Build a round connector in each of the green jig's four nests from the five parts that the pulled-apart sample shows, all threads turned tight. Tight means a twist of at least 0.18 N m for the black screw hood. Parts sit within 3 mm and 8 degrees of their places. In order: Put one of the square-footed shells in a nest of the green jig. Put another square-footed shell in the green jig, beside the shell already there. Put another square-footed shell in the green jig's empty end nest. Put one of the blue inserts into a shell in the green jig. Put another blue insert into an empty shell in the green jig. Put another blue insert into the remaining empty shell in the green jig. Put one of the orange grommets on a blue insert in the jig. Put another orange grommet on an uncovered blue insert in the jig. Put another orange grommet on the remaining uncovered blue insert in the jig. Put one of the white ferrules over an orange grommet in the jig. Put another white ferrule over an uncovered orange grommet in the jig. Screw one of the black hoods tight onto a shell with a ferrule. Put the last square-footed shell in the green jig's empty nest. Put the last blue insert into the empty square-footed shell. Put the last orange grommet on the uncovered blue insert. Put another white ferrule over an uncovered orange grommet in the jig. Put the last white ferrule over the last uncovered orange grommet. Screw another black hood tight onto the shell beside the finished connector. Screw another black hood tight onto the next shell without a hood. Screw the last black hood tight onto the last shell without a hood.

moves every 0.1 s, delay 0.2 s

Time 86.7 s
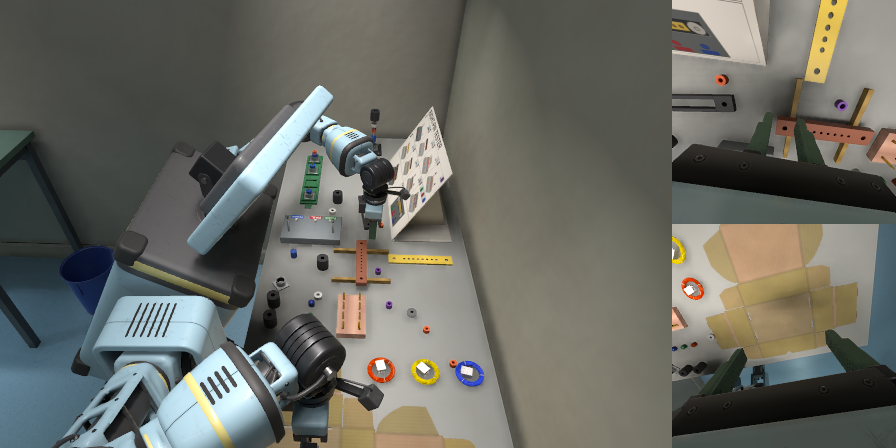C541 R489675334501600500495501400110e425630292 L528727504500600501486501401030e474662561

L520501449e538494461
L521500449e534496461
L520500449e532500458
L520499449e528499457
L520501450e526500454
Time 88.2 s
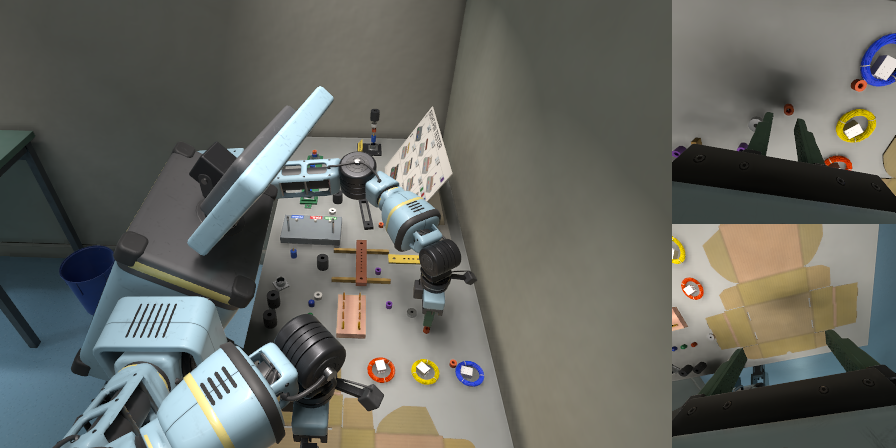C541 R489675334501600501495501400110e425631292 L557733430499600500486500401030e513665493

L500518500
L500509500
hold
hold
hold
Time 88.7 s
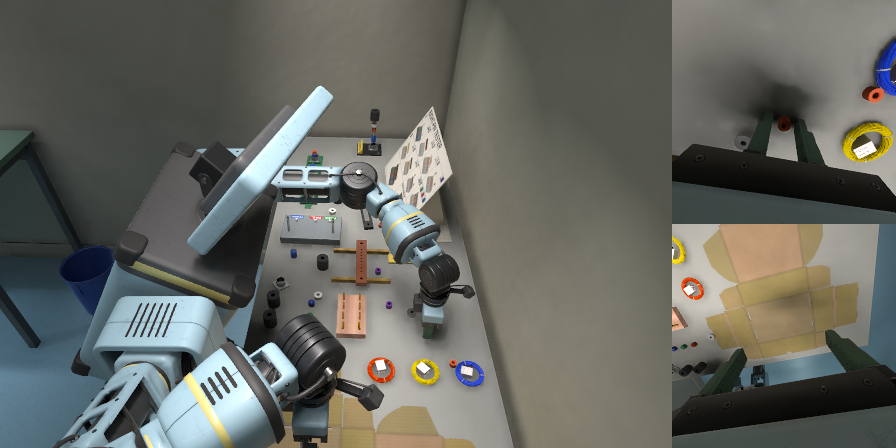C541 R489675334501600501495501400110e425631292 L557742429500600500486500401030e513670490

L500499500500500500469
hold
L500500500
hold
L500499500
L500490500
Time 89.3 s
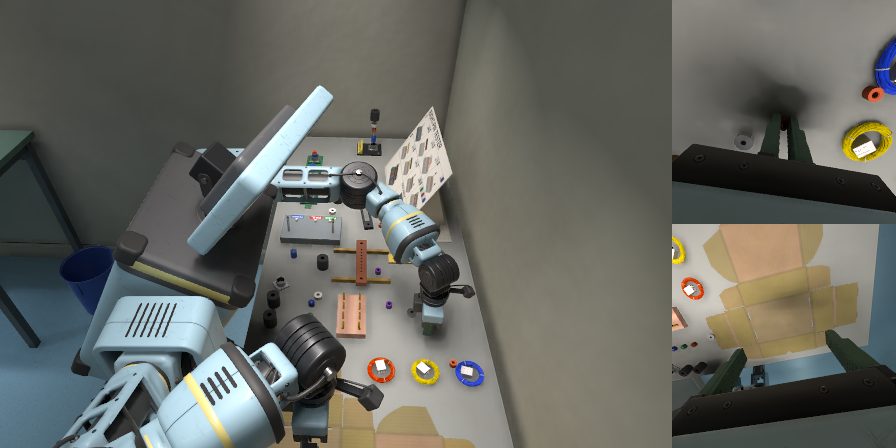C541 R489675334501600501495501400110e425631291 L557742429500600500486500401009e513670490

L500479501
L498474504
L496474508
L494477514
L491482521e497484524
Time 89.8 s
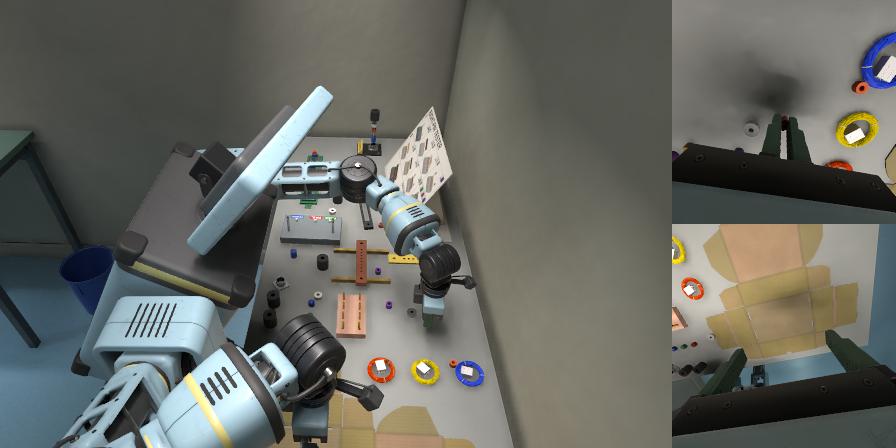C541 R489675334501600501495501400110e425631291 L556733430500600500486500401009e513667492

L487488530
L484491537
L481496543
L479498547e485495550
L478500549e481495548
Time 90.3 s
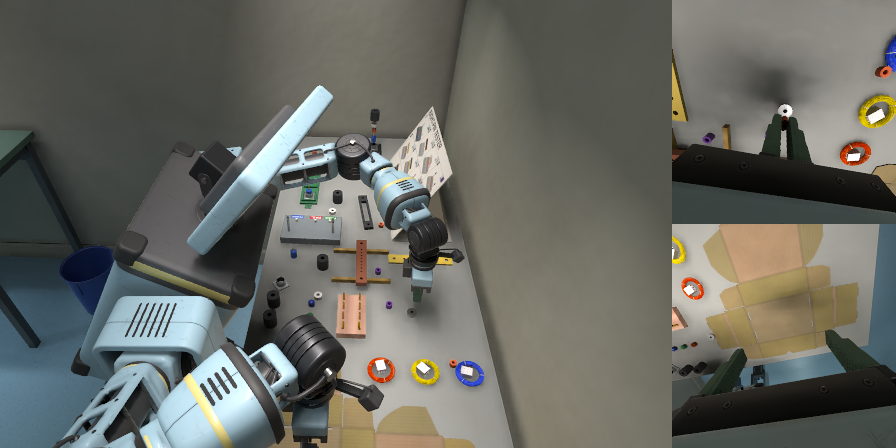C541 R489675334501600501495501400110e425631291 L550725445500600500486500401009e511660508

L479500549e478497547
L479500548e476499544
L479500548e473501543
L479500549e468502544
L478501549e466504541
